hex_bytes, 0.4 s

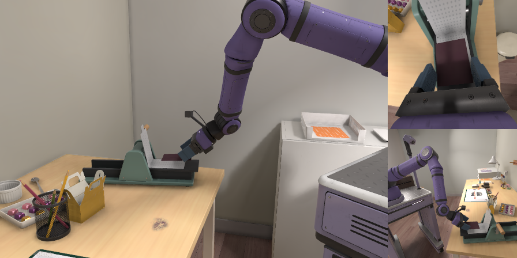R -30 368 1101, -78 62 5, 6 0 100, 73. Camera 472, 0 25 97, 100 -1 0

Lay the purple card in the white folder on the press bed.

81B80D9C48018007FF3A6
